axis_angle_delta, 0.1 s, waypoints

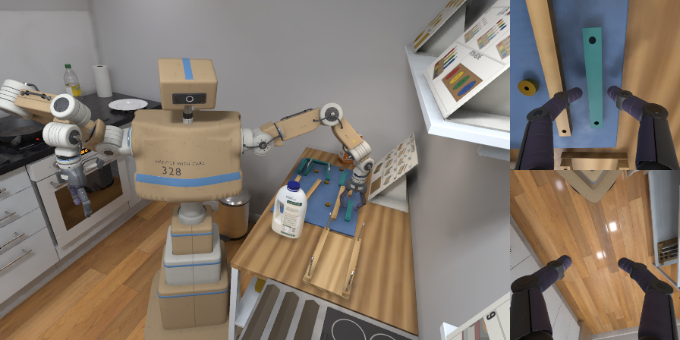R 294 -310 257, 1 0 -100, 80 61 0, 62, tips 0 -40 146, 0 39 147. L 76 726 41, 0 -1 -100, 52 86 -1, 33, tips 0 25 146, 0 -25 146. Base. Camera 1079 56 837, -85 17 -50, 16 98 7

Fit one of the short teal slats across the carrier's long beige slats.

right position: 0.0 0.0 0.0; gripper: 6.3; thumb: 0.0 0.0 0.0; index: 0.0 0.1 0.0
left position: 0.1 0.0 -1.5; rotation: 0.96 -0.27 0.00 0.3; gripper: 3.4; index: 0.0 0.0 0.0
base: 0.0 0.0 0.0
